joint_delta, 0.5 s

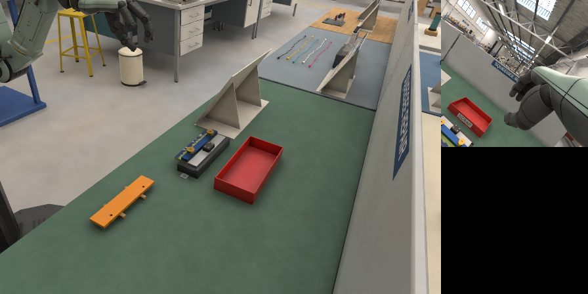R joints 38 0 146 2 -74 1, 484 -285 428, 47 -33 -82, 64 -51 57, 40, tips 19 26 149, 31 86 150, 8 86 150, -13 48 80. Torso joints 825. Base. Camera 304 -1179 712, 38 72 -57, 91 -41 10

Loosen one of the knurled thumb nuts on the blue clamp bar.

R502499502502498499501t500500499i500500500m500500500r500500499 B623500500
